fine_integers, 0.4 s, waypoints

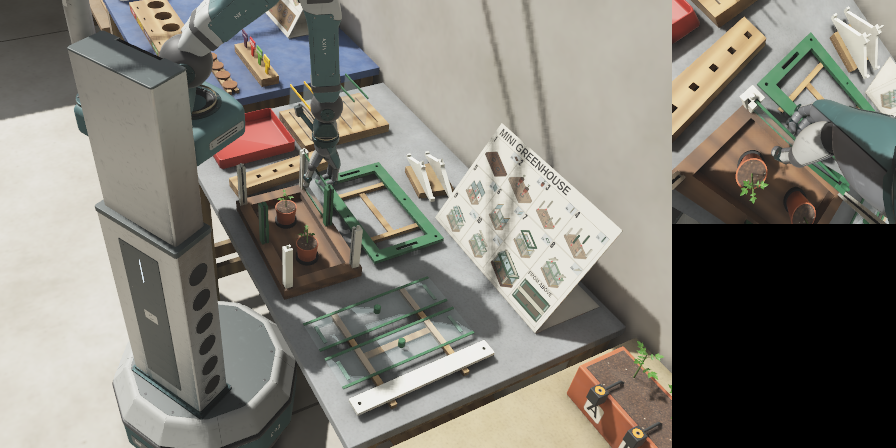R 229 -213 105, -53 28 -80, 71 -37 -60, 9, tips 16 42 123, 23 66 94, 5 68 99. Base. Camera -870 -1009 1233, 62 40 -68, 58 -82 5
22949,-21313,10514,-21837,-13284,4442,929,1622,4234,12328,2301,6551,9400,533,6776,9858,0,0,0

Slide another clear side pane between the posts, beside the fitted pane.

24700,-20901,17905,-21690,-13483,4470,1001,1594,4190,12363,2300,6559,9395,532,6783,9853,0,0,0
